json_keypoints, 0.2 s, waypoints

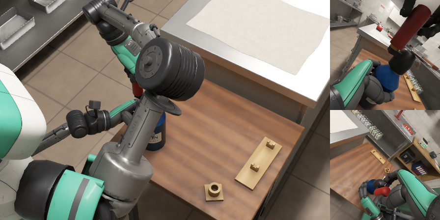R 460 -142 264, -1 11 -99, -18 -98 -11, 28, tips 15 25 124, 24 68 125, 6 69 125, -10 43 56, -22 42 51. L 447 -191 100, -1 -95 -31, -100 1 0, 68, tips 16 -6 124, 22 -88 125, 5 -90 125, -12 -91 121, -27 -91 109. Camera -235 -449 1135, 57 19 -80, 31 -95 0
{"right": {"points": [461.7, -154.8, 383.5, 464.7, -117.9, 266.8, 456.2, -165.4, 261.6], "thumb": [14.9, 25.2, 124.1], "index": [24.0, 68.4, 125.0], "middle": [6.2, 69.1, 125.3], "ring": [-10.3, 42.9, 56.4], "little": [-21.8, 42.1, 51.4]}, "left": {"points": [447.5, -76.7, 138.0, 402.9, -190.4, 100.3, 490.6, -191.0, 100.5], "thumb": [15.7, -6.5, 123.9], "index": [21.6, -88.2, 125.3], "middle": [4.7, -90.1, 125.0], "ring": [-12.1, -91.2, 121.2], "little": [-26.8, -90.5, 108.7]}}

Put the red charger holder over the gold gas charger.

{"right": {"points": [472.3, -167.0, 381.2, 452.3, -115.7, 270.6, 470.2, -169.6, 257.7], "thumb": [14.7, 19.5, 124.1], "index": [24.0, 71.2, 125.0], "middle": [6.3, 73.8, 125.3], "ring": [-10.3, 39.9, 60.4], "little": [-20.8, 39.1, 55.4]}, "left": {"points": [448.5, -77.4, 136.7, 410.8, -191.1, 99.7, 483.8, -191.7, 99.0], "thumb": [17.6, -54.5, 111.9], "index": [20.3, -61.1, 123.0], "middle": [4.8, -75.1, 123.0], "ring": [-11.7, -83.3, 121.3], "little": [-26.8, -89.5, 108.7]}}
